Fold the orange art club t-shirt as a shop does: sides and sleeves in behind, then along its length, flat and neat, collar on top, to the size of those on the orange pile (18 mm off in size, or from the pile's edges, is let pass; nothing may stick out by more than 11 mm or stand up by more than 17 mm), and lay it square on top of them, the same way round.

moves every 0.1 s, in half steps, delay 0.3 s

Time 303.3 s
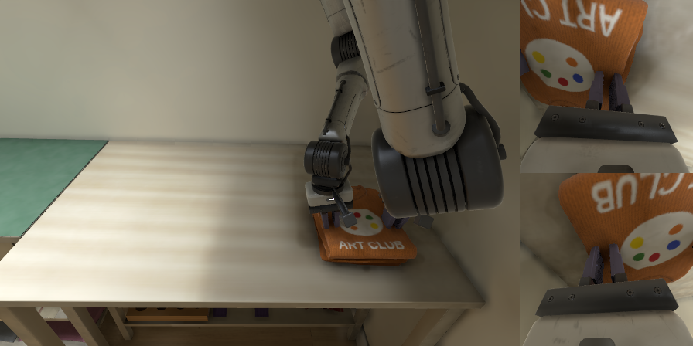C535 R582618368489599501401489500015e544536308 L546618368522597500403522500014e561532434

L500502500
hold
hold
R501488498 L499488498
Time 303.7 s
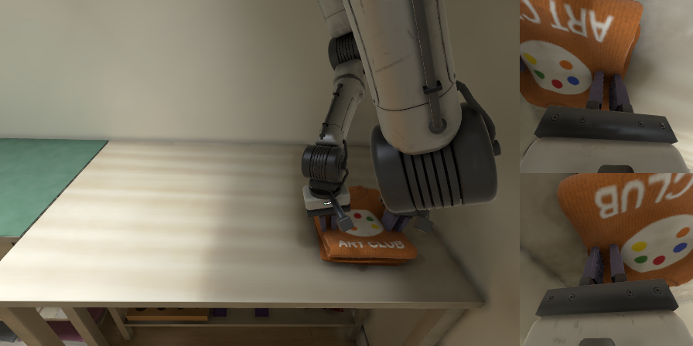C535 R583620369489599501401489500014e545536310 L545620368523597500403523500014e559533433

R501474496 L500474494e515490500
R502468491498500499500 L502468491e518488499
R501468487 L501468487
R500480477 L502480479499500502500
R499492467499500498500 L505492465499500504500
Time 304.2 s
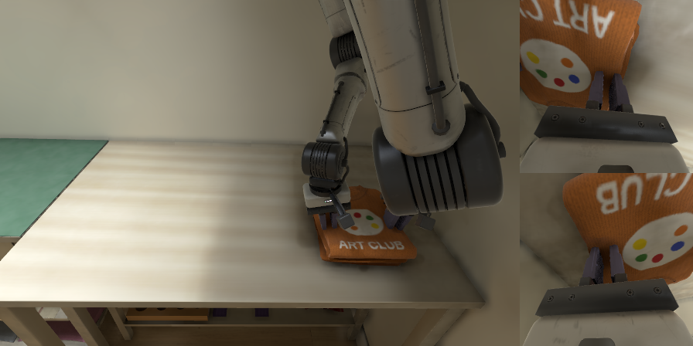C535 R583616368490599500401490500015e545536307 L545616367523597500403523500014e561531433

R499498454499500496500 L508496454500500508500
R500498448501500496500 L508498448501500510500
R501498452 L508498454500500508500
R500500463501500498500 L507500465498500509500
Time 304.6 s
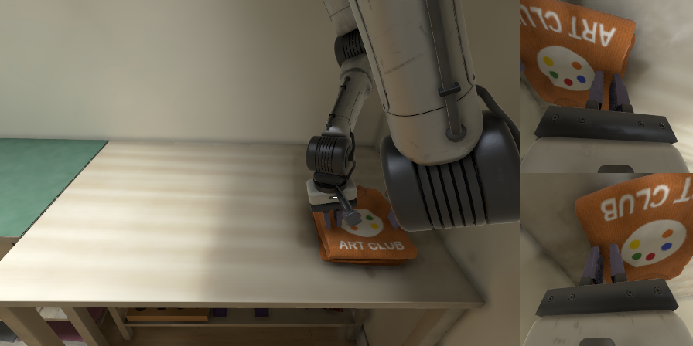C535 R583612362491600499400491500015e544535299 L546612361520598500402520500014e562530429

R498508478501500496500 L504508478
R498518486 L502516487499500504500
R500524492 L498522492
R501524498 L499524498501500502500e492502486
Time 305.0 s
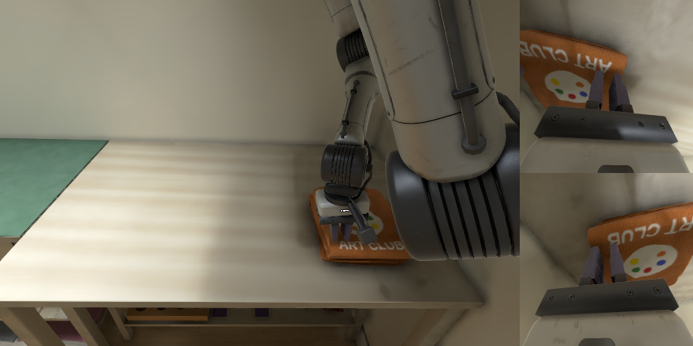C535 R584612353493600500400493500015e542534293 L547612353514599500401514500014e561530423

R500522500 L500522500
R500518500 L500518500
R500514500 L498514501
R500510500 L500510500
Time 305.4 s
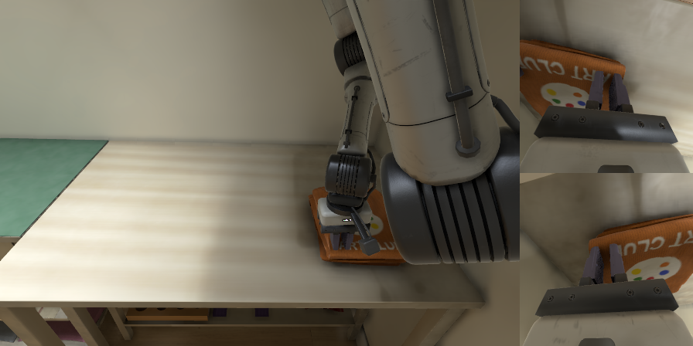C535 R583617351495600500400495500015e541534293 L547616351511599500401511500014e559531420

hold
hold
hold
hold
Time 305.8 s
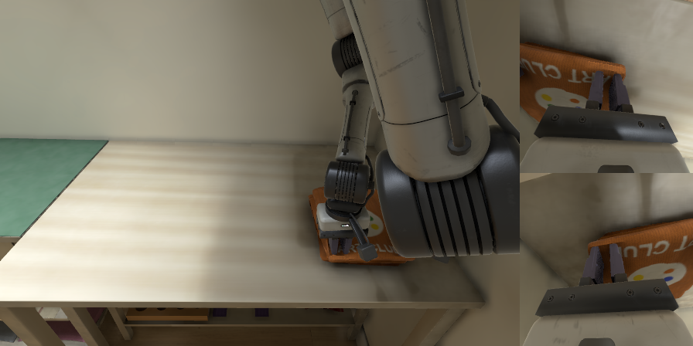C535 R583620351495600500400495500015e541535295 L547620351511599500401511500014e558532419

R500492500 L500492500
R500480500 L501482502
R501468502 L502470501
R501462504 L502462501
R501462502 L501462502
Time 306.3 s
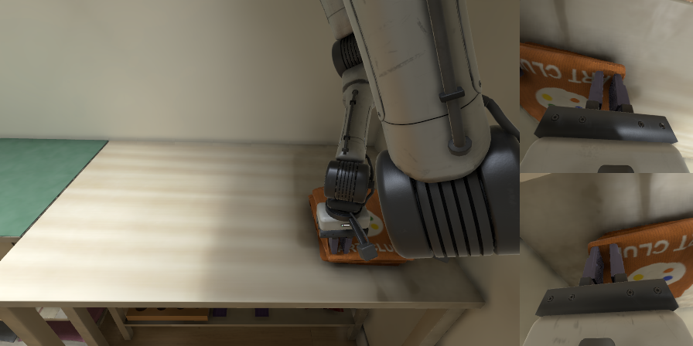C535 R583618351495600500400495500015e541535294 L547618351511599500401511500014e559531420

R501464502500500500505 L499466504500498500506
R500470506500498500500 L497470505500496500500
R500476508500494500511 L496474507500492500512
R500480508500486500500 L494478508500486500500e507496510
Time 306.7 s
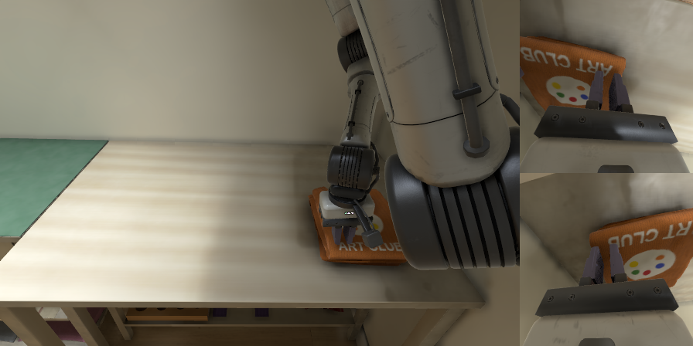C535 R583611351495600500400495500015e541534291 L547611351511599500401511500014e562530422

R501480510500480500506 L493480510501482502518
R500480515500476500500 L491482513499476502500
R501480518502472499506 L488482516499470502506
R499482519502468499500 L487482518499468502500
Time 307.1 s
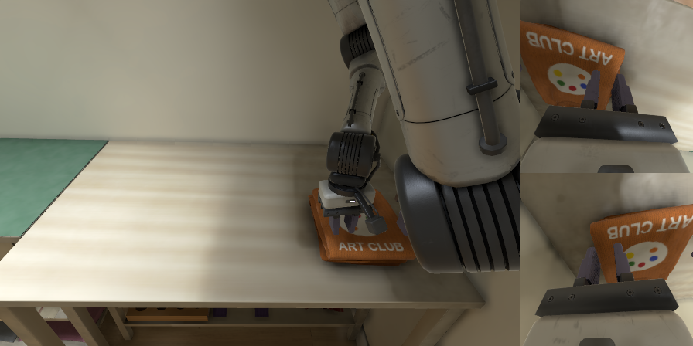C535 R584605353495600499401495490032e543532289 L546604353511599501401511490031e564529426

R501484518499464498506 L486482516498466501506
R502484520499462498500 L488486518498462501500
R500484521502462499505 L487486518499462502506
R501484518502462499500 L488484518499462502500e486510525
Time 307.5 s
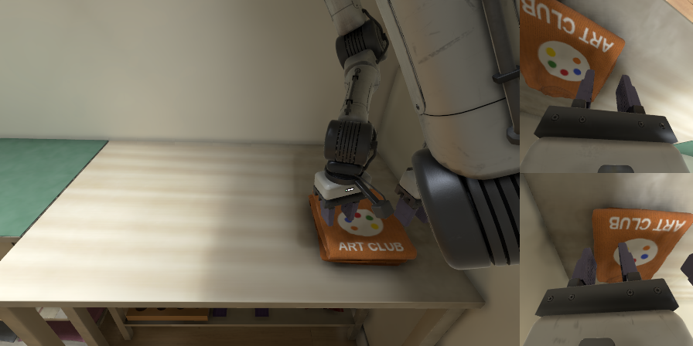C535 R584601357496600499405496470042e546531290 L544601356509600501405509469041e562530430

R502484520502464499506 L490484517499464502506
R502484520500466500500 L495486518499466502500
R499486519500466500506 L494486516498466501505
R499486517502466499500 L499486517498468501500
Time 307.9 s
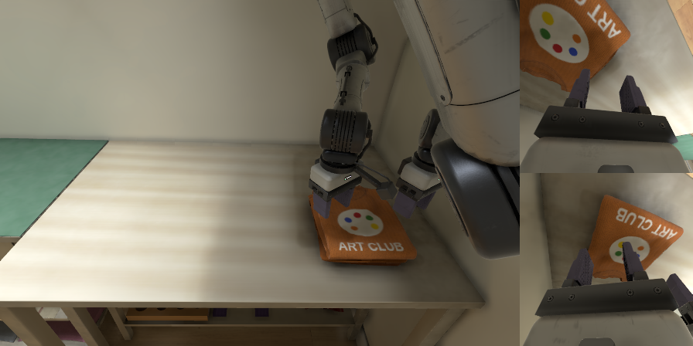C535 R584597362497600499419497441055e551528291 L541597361507600503420507440055e558534437

R499484517502468499505 L502484516499468502506
R499482519501466498500 L505484517499466502500
R498482521502464499506 L507484519498464501505e489504526
R496484522500462500500 L508484521499462502500e489502528
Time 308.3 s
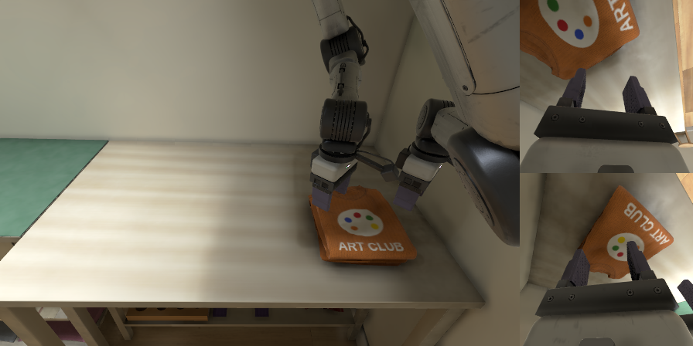C535 R584594366498600499437498422066e555525293 L541593365505600503438505422066e554535443

R496484522499462498506 L512484520497462503506
R495484520502464499500 L512484520496462501500
R495484518502464499505 L509486518498464501506
R495486518500466500500 L511488516499468502500
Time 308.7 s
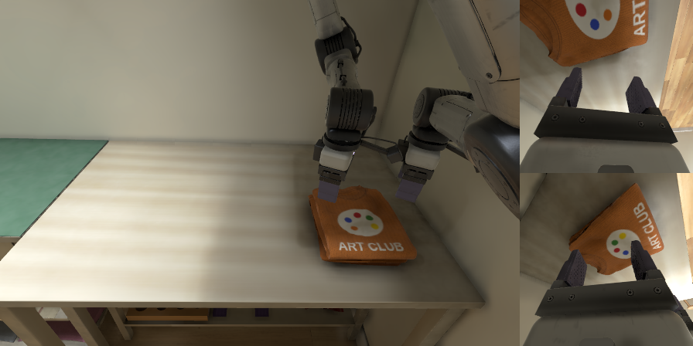C535 R583590370499600499459499409076e559523295 L542590368503600502459503409076e552536447

R497488518500470500506 L511488516499470502505
R496490516502474499500 L510488514498474501500
R497490511502480499505 L507490510498478501506
R496494507500486500500 L506494507501486502500
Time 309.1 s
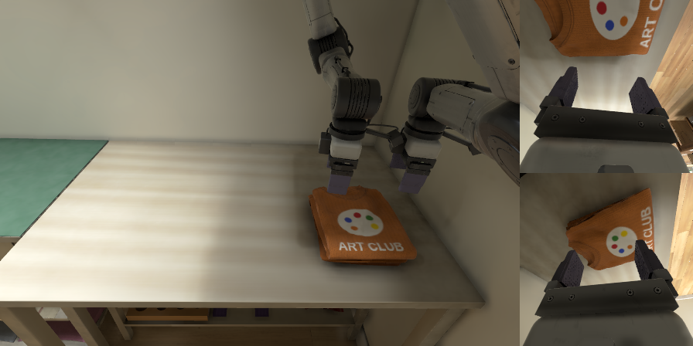C535 R582587374500600500484500401087e563521297 L545587372501600501484501401088e548537453

R497496505500490500500 L505498505500492500500
L502498501500496500500
hold
L500500500
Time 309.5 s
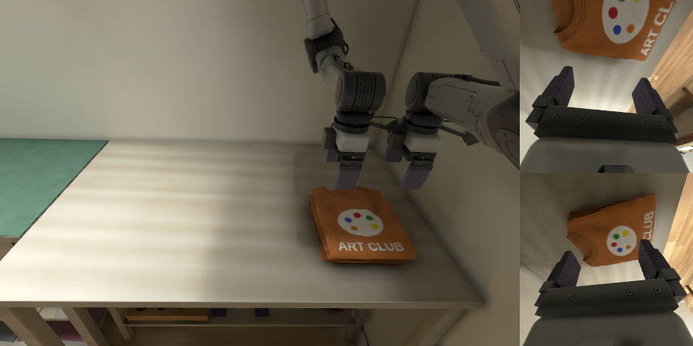C535 R581585376500600500498500400094e565519299 L546585374500600500499500400094e545537456

hold
L500500500500500500494
L498502501500502500500e507496502
L497504503500506500488
R501500502 L495506505501510498500
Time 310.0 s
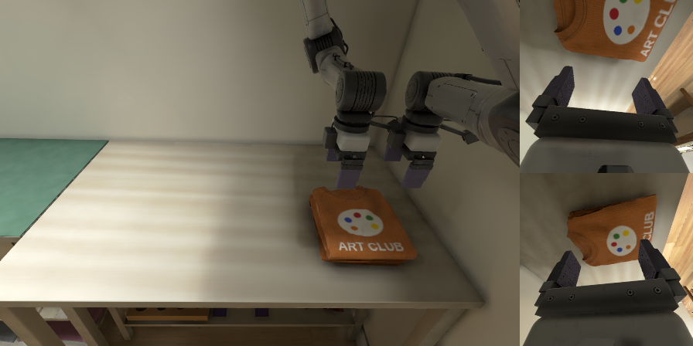C535 R581585377500600501500501400094e565519299 L546585375500600500500500400094e545538456

L491508507501516498494
L490508509502522499500
L489510512502524499494
L486514510501526498500
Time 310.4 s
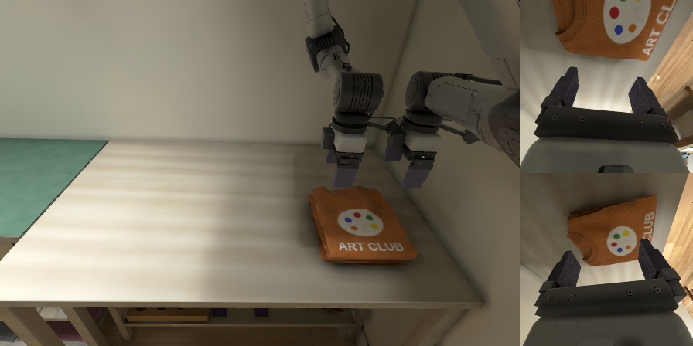C535 R581585377500600501500501400094e565519299 L545586375501600501494501400078e546537457

L484516511503530497494
L485516513503532497500
L485516515503534497493
L486516516503534497500e516490506
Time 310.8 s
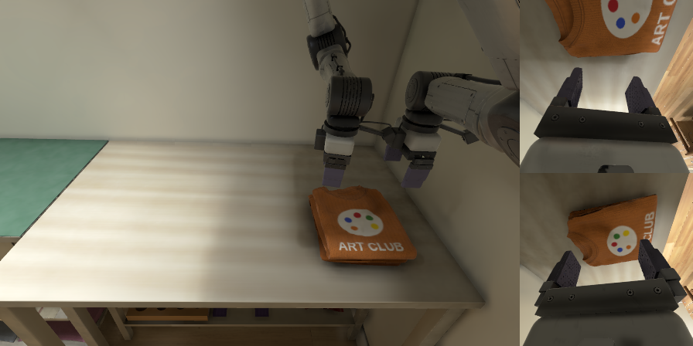C535 R581585377500600501499501400094e565519299 L542589378503600502472503404064e548536458

L485518515503534497495e518490503
L485518515503534497500
L485516513501532498493
L489516512501530498500
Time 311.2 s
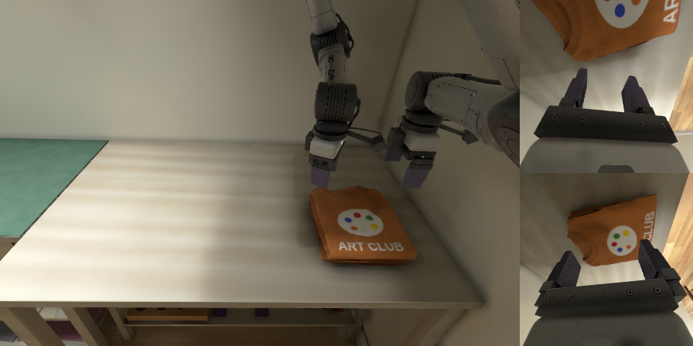C535 R581585377500600501499501400094e565519299 L539593381506600504448506415052e551534459

L489516513504528499496
L489516512504528499500
L491516511501528498497
L491514513501528498500
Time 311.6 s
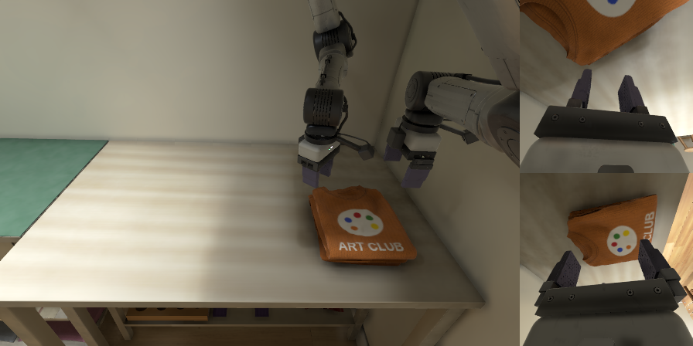C535 R581585377500600501499501400094e565519299 L537596384509600504432509428041e552533460

L492516515503530497496e514492498
L491516513503530497500e515492496
L491516513501532498496e513494496
L489516513503532497500
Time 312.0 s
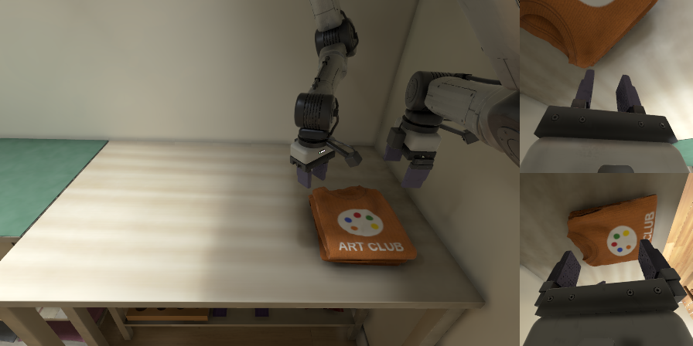C535 R581585377500600501499501400094e565519299 L534600387511599503418511445034e554532460

L490516515503530497496
L491516511501530498500
R500500500 L493518512502528499496
L493518510502524499500
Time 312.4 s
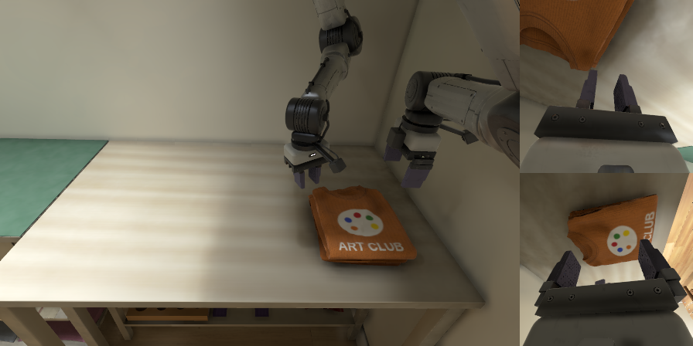C535 R581585377500600501499501400094e565519299 L532603390514599503407514466026e557531459

L495518510503522497496
L494518508501520498500
L496520507502516499496
L497520505502510499500
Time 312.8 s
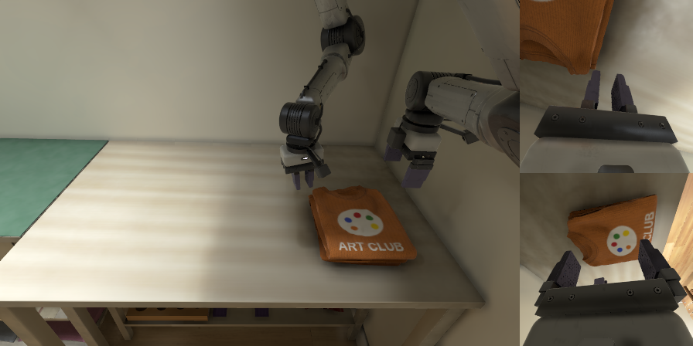C535 R581585377500600501499501400094e565519299 L531608392517599501402517488018e558530458

L499520502500506500500e502502491
L499524502500504500500e499502490
L500526500e493506491
L500530500e490508493
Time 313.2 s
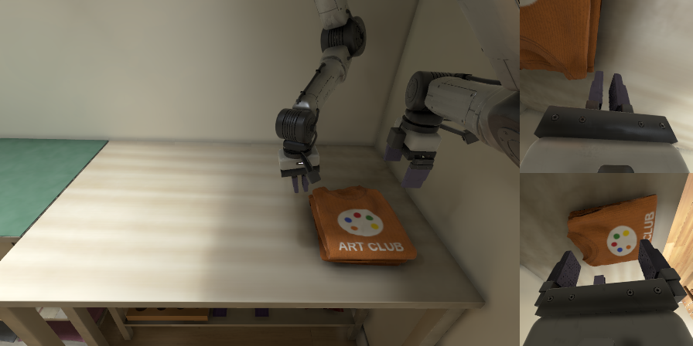C535 R581585377500600500499500400094e565519299 L530612393517599500402517497014e558530458

L500532500e489510491
L500530500e491508490
L500528500
L500522500
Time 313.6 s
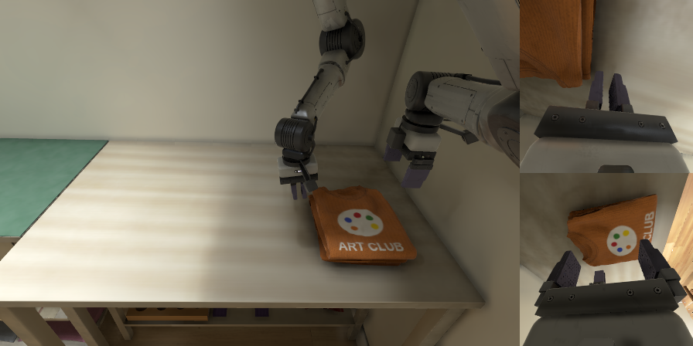C535 R581585377500600500499500400094e565519299 L530618394517599500402517498014e557531456

L500514500
L504508501
L508504500
L513502501
